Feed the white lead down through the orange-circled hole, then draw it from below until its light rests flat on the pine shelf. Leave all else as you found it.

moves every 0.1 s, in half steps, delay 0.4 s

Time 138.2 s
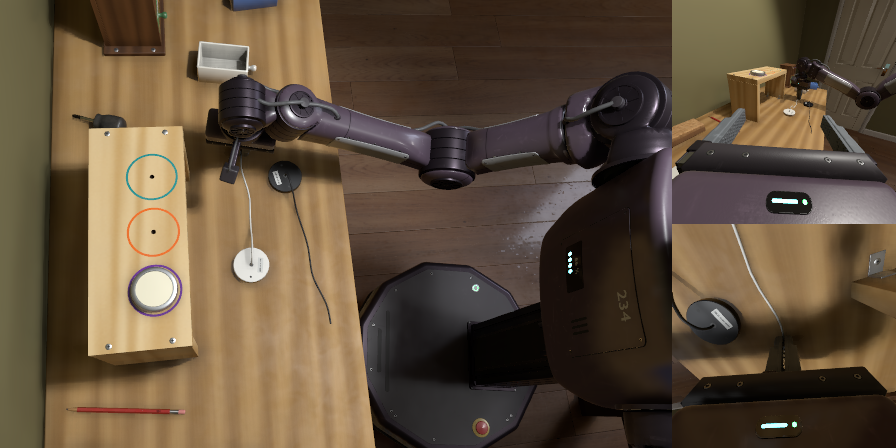C570 R498744361501599513400500510002e584714350 L532696224457507590590498544110e639699172

R503438480494526525500
R502438476492526525500
R498440471490524525500
R495440467490524525500
R493440465490526525500
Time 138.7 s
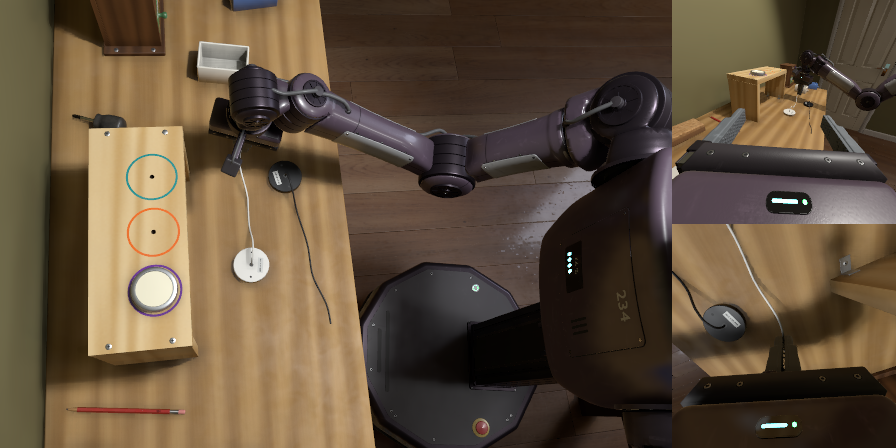C570 R498731358489599511404487523002e585715347 L532696224457507590590498544110e639699172

R494440463488526524500
R494444461486524524500
R490446458484522524500
R488448460482522524500
R486448459482524525500
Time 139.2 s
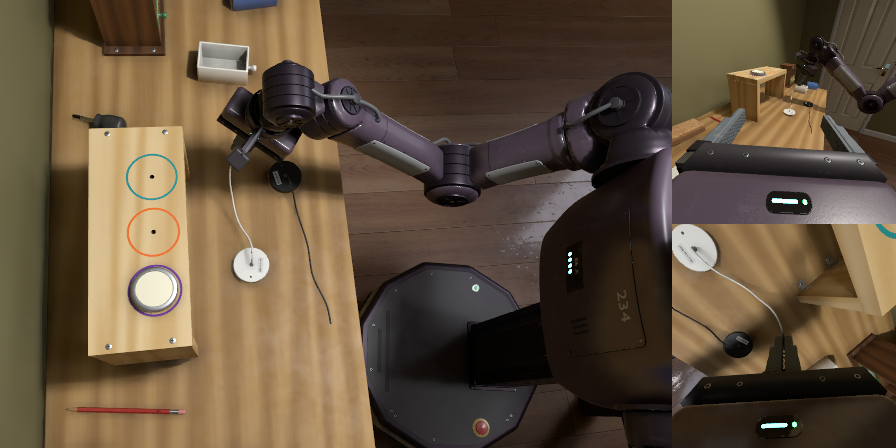C570 R496716350470595507416470545002e587716344 L532696224457507590590498544110e639699172

R484450461482522525500
R484454463480522523500
R482456463478520523500
R479458464478520523500
R479462464476518523500
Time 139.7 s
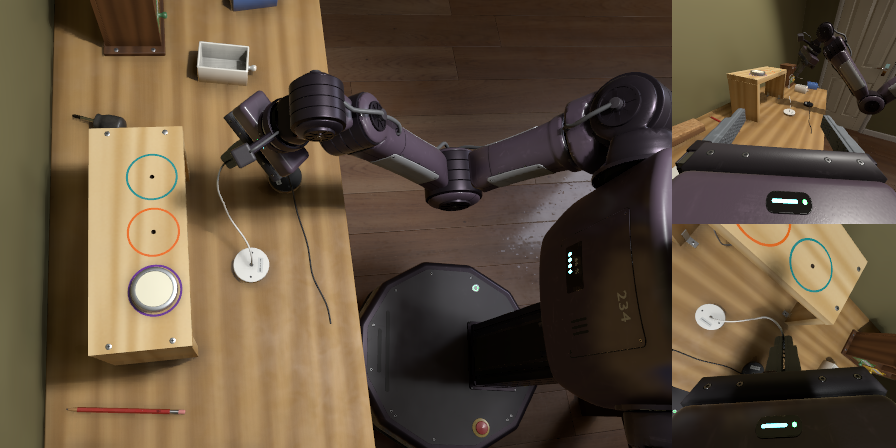C570 R492700337447585502440461569002e586716342 L532696224457507590590498544110e639699172

R479466466476518523500
R479470468476518523500
R476470472474516522500
R476474472472514522500
R476478472472514522500
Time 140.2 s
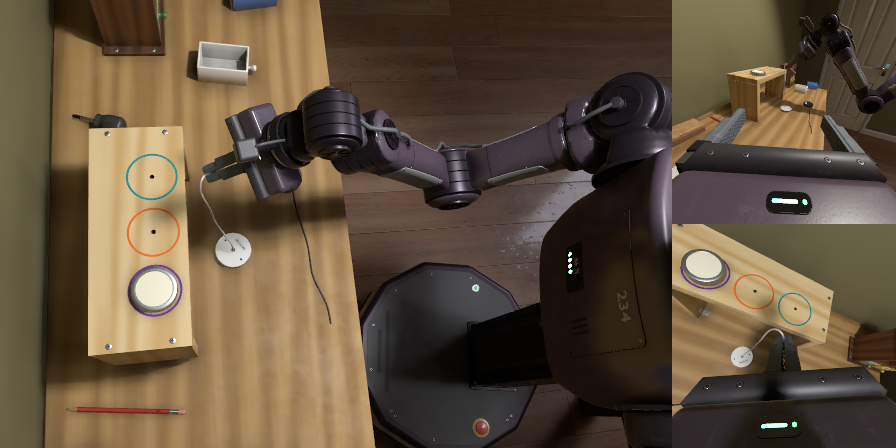C570 R486690326430572497463467587002e585715342 L532696224457507590590498544110e639699172

R476482474472514522500
R477484476473514520500
R477488476471512520500
R477490476470510522500
R479494478470508522500
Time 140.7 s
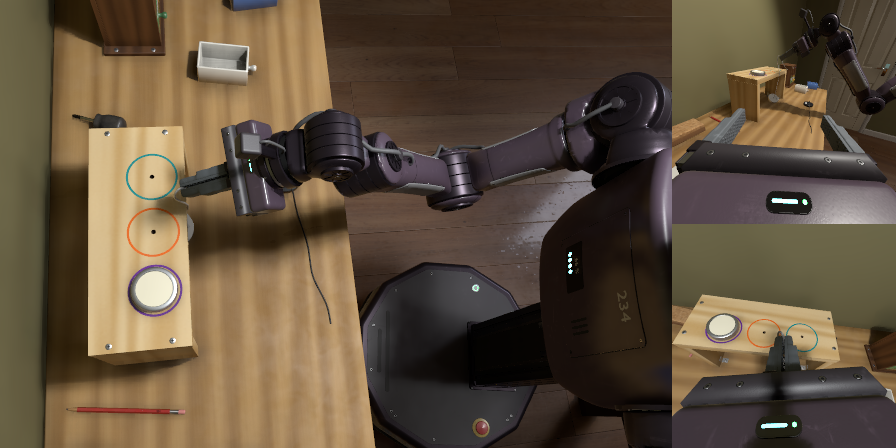C570 R478683318416554492481485597002e586716341 L532696224457507590590498544110e639699172

R481496481471508520500
R484498485473506516500
R488500488480504513500e512504486
R487504492489502508500e504502503
R486510496
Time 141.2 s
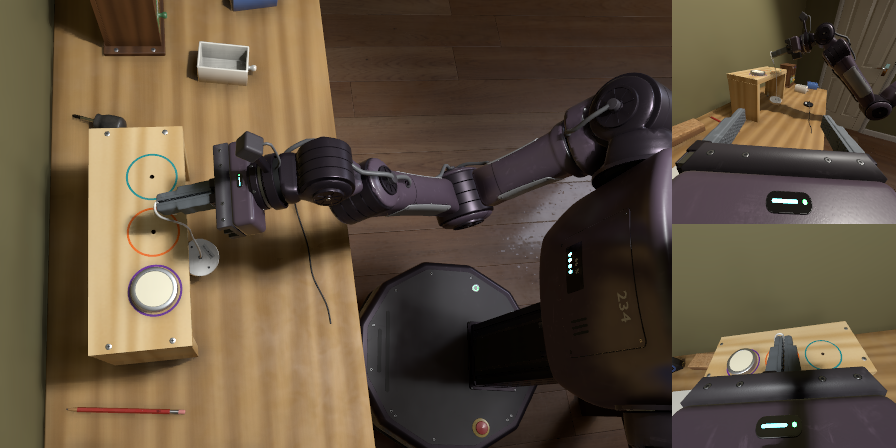C570 R472681312408537488491508599002e590718335 L532696224457507590590498544110e639699172

R492506499498500502500
hold
hold
hold
hold
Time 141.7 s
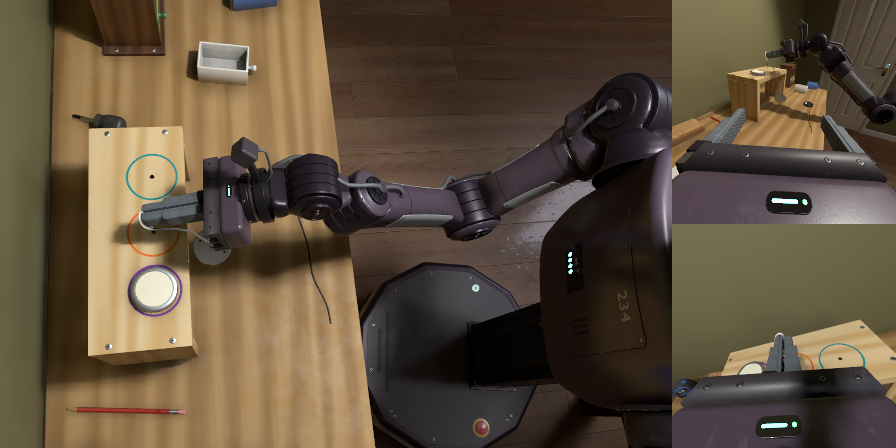C570 R468683309405527487492521598002e593719330 L532696224457507590590498544110e639699172

hold
hold
R502498500
hold
hold
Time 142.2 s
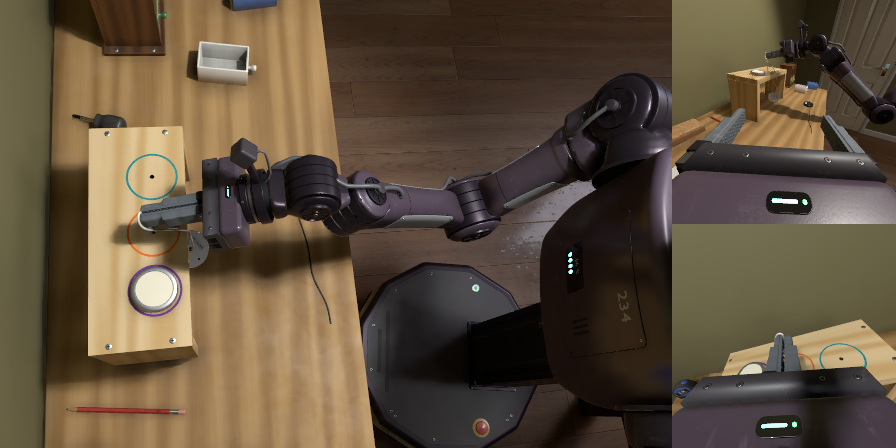C570 R468683309405527487492521598002e593719330 L532696224457507590590498544110e639699172

hold
hold
hold
hold
hold
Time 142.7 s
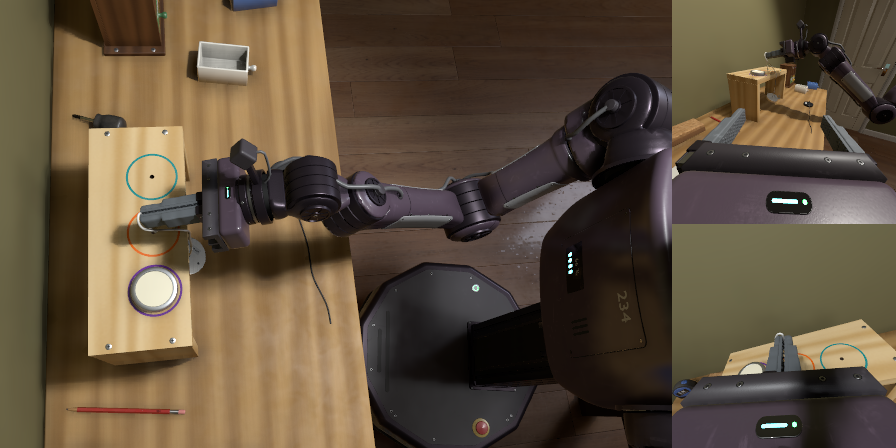C570 R468683309405527487492521598002e593719330 L532696224457507590590498544110e639699172

hold
hold
hold
hold
hold
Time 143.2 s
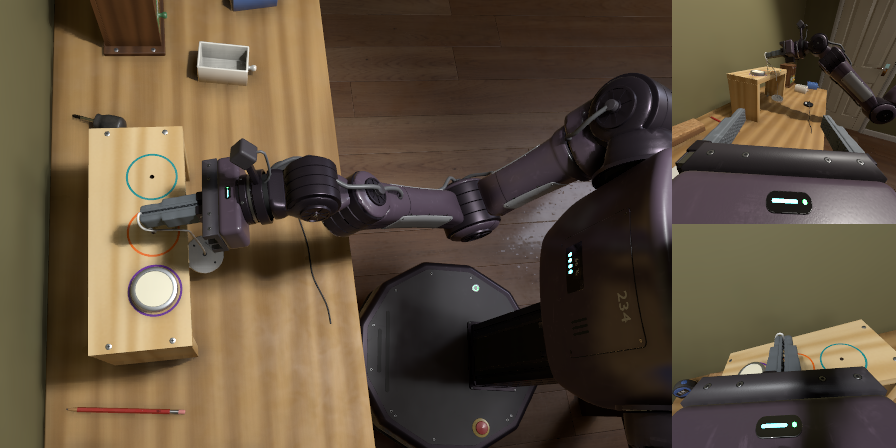C570 R468683309405527487492521598002e593719330 L532696224457507590590498544110e639699172

hold
hold
hold
hold
hold
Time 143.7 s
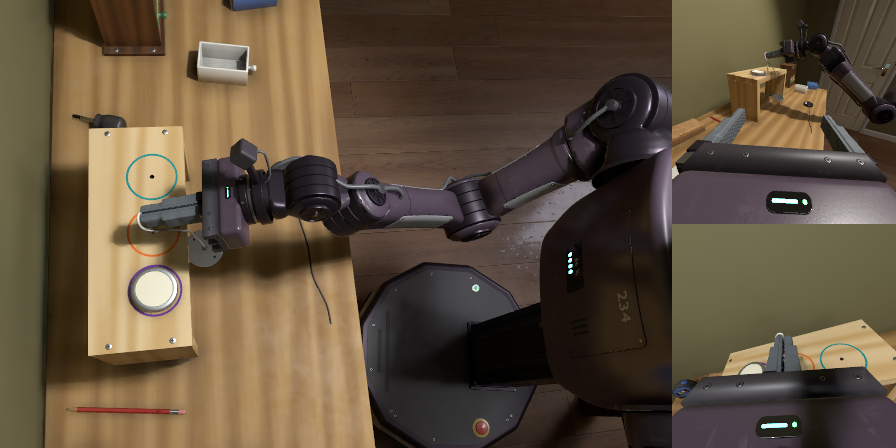C570 R468683309405527487492521598002e593719330 L532696224457507590590498544110e639699172

hold
hold
hold
hold
hold
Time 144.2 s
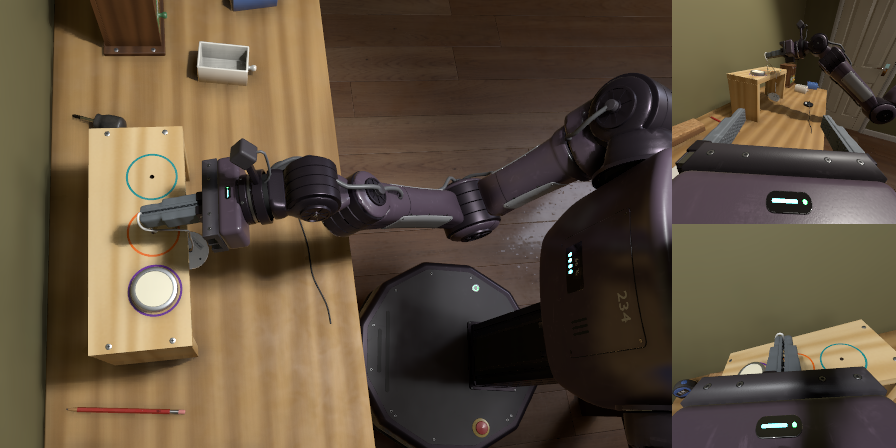C570 R468683309405527487492521598002e593719330 L532696224457507590590498544110e639699172

hold
hold
hold
hold
hold
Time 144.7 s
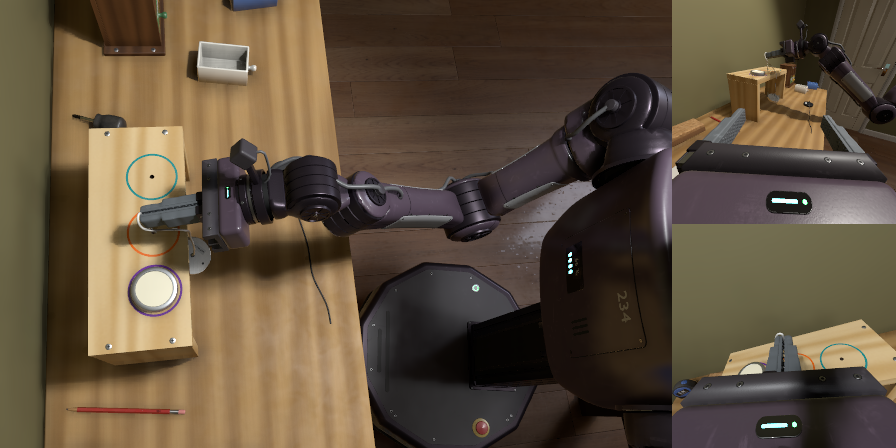C570 R468683309405527487492521598002e593719330 L532696224457507590590498544110e639699172

hold
hold
hold
hold
hold
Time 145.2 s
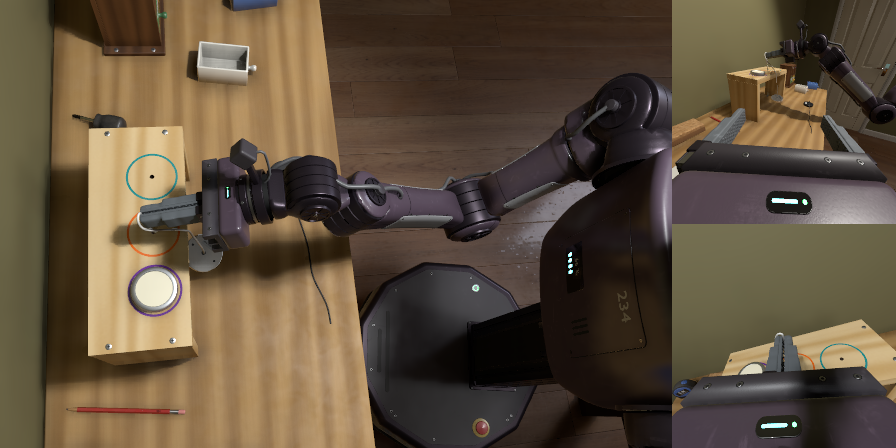C570 R468683309405527487492521598002e593719330 L532696224457507590590498544110e639699172

hold
hold
hold
hold
hold
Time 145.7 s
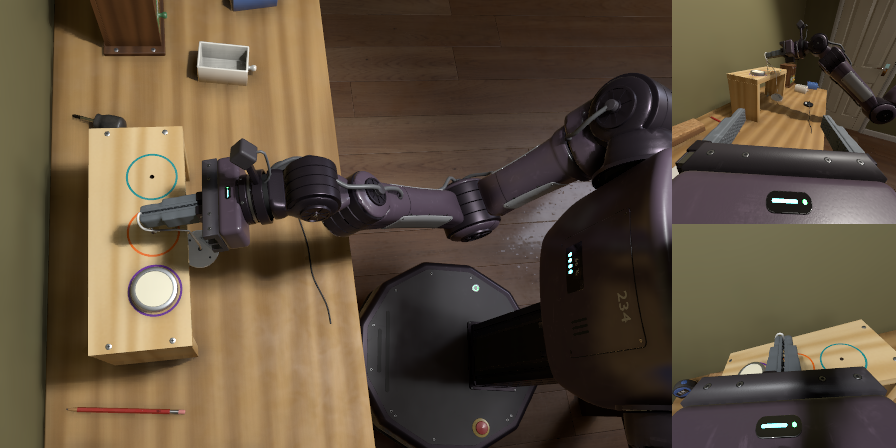C570 R468683309405527487492521598002e593719330 L532696224457507590590498544110e639699172

hold
R497504504e495498507
R495508505e494500515
R497506506e496500515
R501504504e496500515
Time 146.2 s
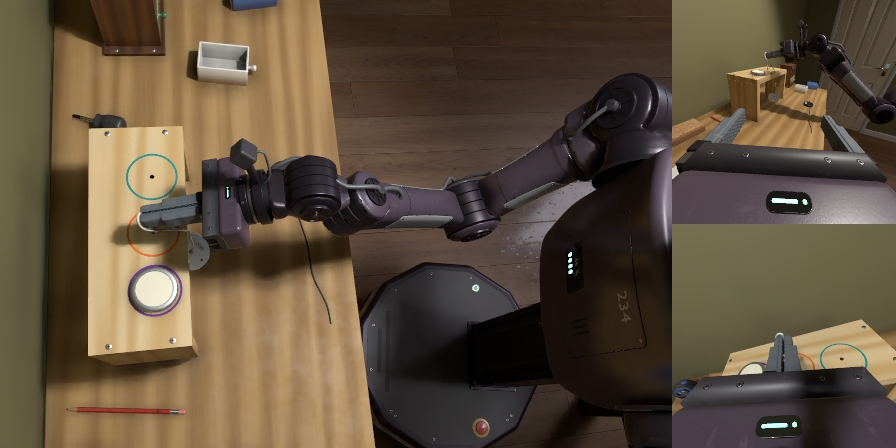C570 R468683309405527487492521598002e593719330 L532696224457507590590498544110e639699172

R504504501
R504506501
R504508503
R502510502
R502506502
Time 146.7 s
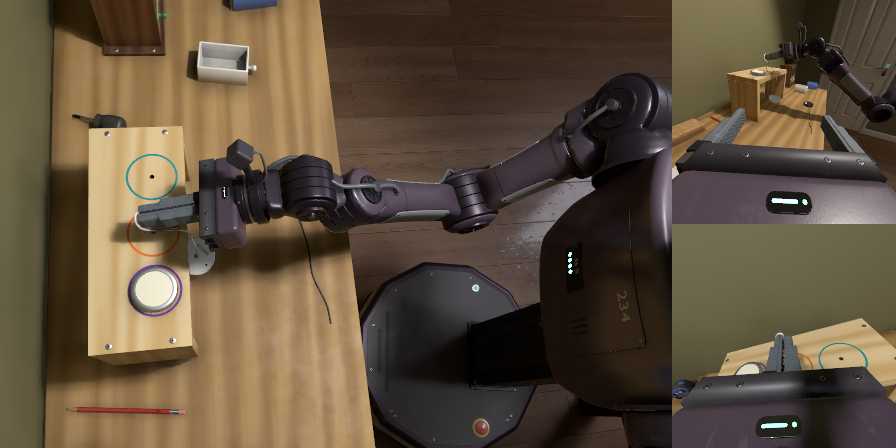C570 R467685309405527487492521598002e593719333 L532696224457507590590498544110e639699172

hold
hold
hold
R504502501500500498500
R506508501503500496500
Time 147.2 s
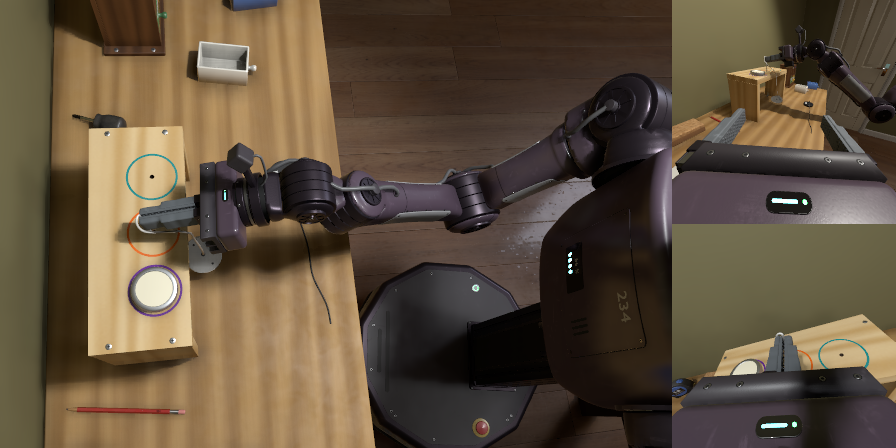C570 R467687309405527487492521598002e594720334 L532696224457507590590498544110e639699172

R506512503505500493500
R506516503507498491500
R506516501510498487500
R508516501513498484500
R508516501513498484500
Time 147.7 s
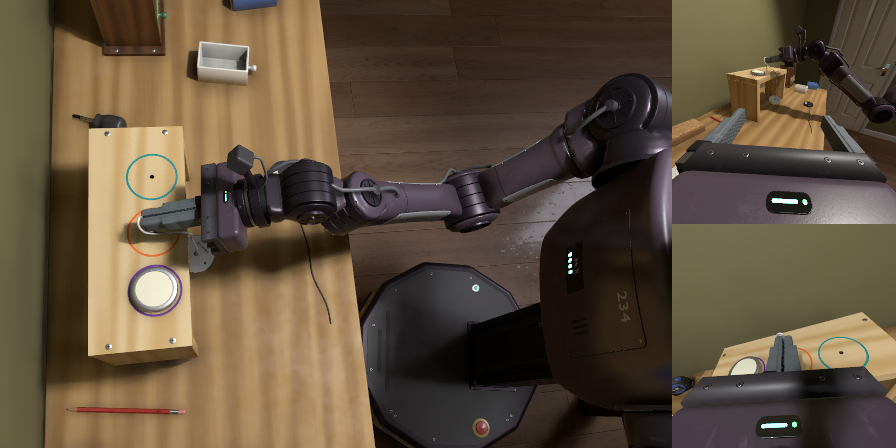C570 R467689309406530487493519598002e594720335 L532696224457507590590498544110e639699172

R508516501513498484500
R508514501515498482500
R506510503513498482500
R506510503510500485500
R506508501510500489512
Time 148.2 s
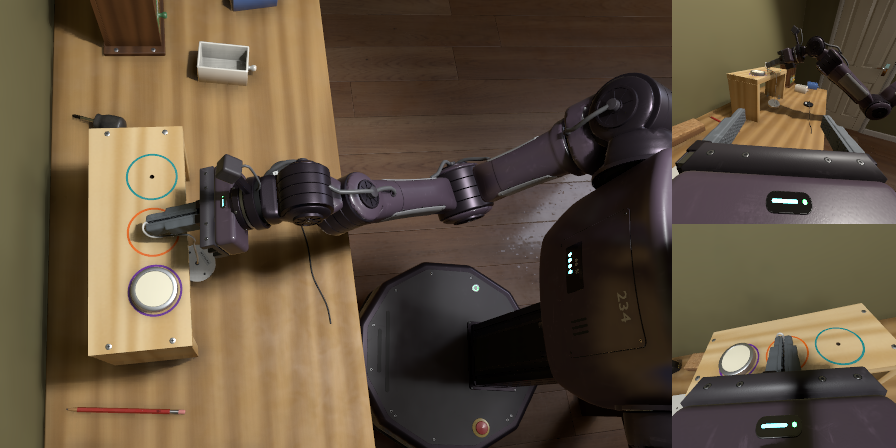C570 R469694309411545490493509599002e590718338 L532696224457507590590498544110e639699172

hold
hold
hold
hold
hold
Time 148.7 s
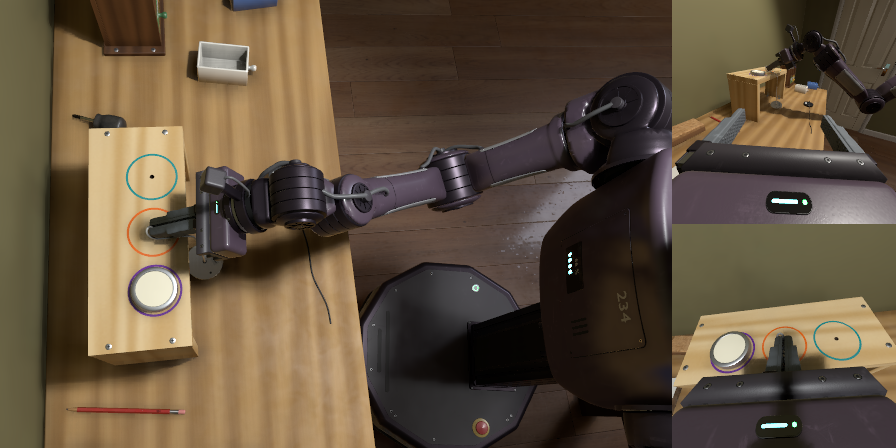C570 R470696309417555494493500600002e585715341 L532696224457507590590498544110e639699172

R512496504500498498500
R525494508
R540490518497496506500
R550488530496494515512
R557490539494494523500
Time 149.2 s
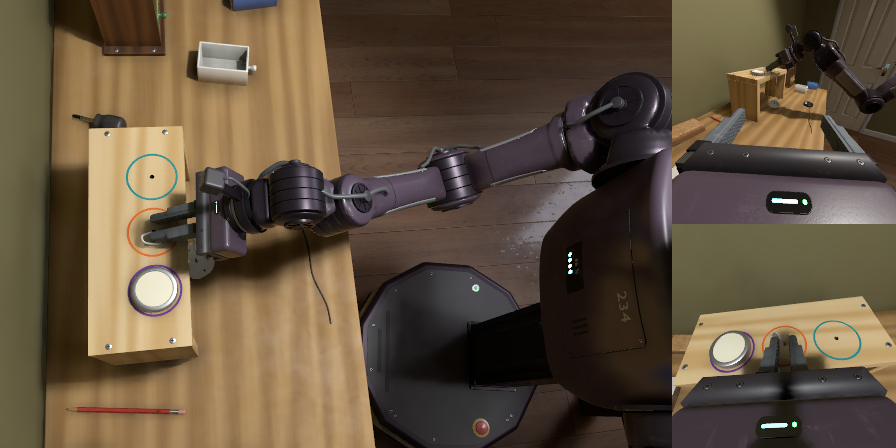C570 R470696309417556494492500600014e585715341 L532696224457507590590498544110e639699172

R558498544495492532500
R550514540495490534500
R541530535495490534500
R523544524495490534500
R504550511493490533500
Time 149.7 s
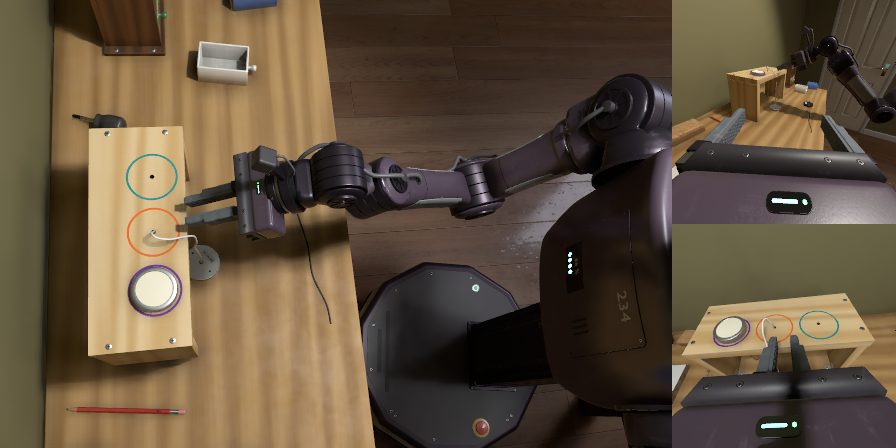C570 R484694317410541487486501599026e605725339 L532696224457507590590498544110e639699172

R484544499493490529500
R471530493494492525500
R471514491498496516500
R479504493499498506500
R490498496
